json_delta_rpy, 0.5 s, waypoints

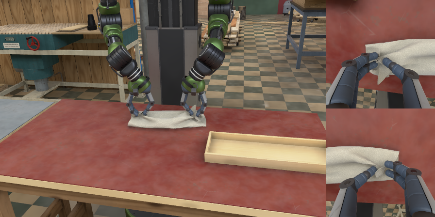R 260 -51 55, 1 -3 -100, 26 -97 3, 18, tips 0 -17 145, 12 17 146, -12 18 146. L 221 162 55, 0 3 -100, 12 -99 -3, 10, tips 0 13 145, 12 -14 146, -12 -14 146. Base. Camera 1288 367 559, -87 -27 -41, -28 96 -5

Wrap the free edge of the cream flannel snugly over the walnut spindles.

{"right": {"position": {"x": -4.4, "y": -1.6, "z": 6.0}, "grip": 0.03, "thumb": {"thumb_x": 0.0, "thumb_y": 7.6, "thumb_z": 0.0}, "index": {"index_x": 0.0, "index_y": -7.4, "index_z": 0.0}, "middle": {"middle_x": 0.0, "middle_y": -7.4, "middle_z": 0.0}}, "left": {"position": {"x": -7.5, "y": -0.6, "z": 6.7}, "grip": 0.00, "thumb": {"thumb_x": 0.0, "thumb_y": -9.5, "thumb_z": 0.1}, "index": {"index_x": 0.0, "index_y": 8.4, "index_z": 0.1}, "middle": {"middle_x": 0.0, "middle_y": 9.3, "middle_z": 0.1}}}
